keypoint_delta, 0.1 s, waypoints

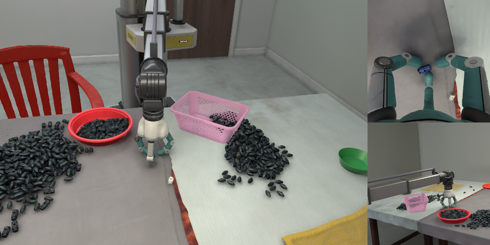R -66 615 765, 0 100 0, 83 0 -56, 28, tips 0 -22 131, 19 11 131, -19 11 131. Camera 613, 2 53 85, 100 -5 0

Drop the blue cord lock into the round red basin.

R500501500510499493491499505t500504499i494496497m506496497
